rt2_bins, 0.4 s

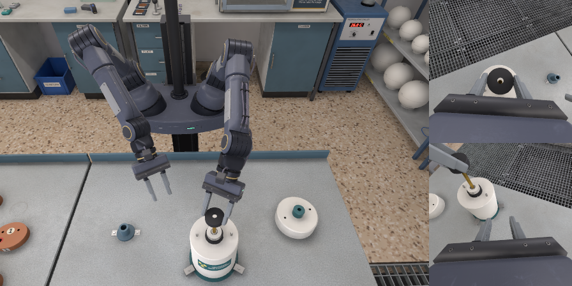R 616 -18 267, 60 32 -74, 47 -88 0, 40. L 716 151 298, 53 -28 -80, -48 -88 -1, 57. Base. Camera 1136 127 1043, -69 3 -72, 3 100 1

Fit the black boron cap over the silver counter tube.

0 129 129 128 128 128 128 163 128 128 128 128 128 128 146 128 128 128
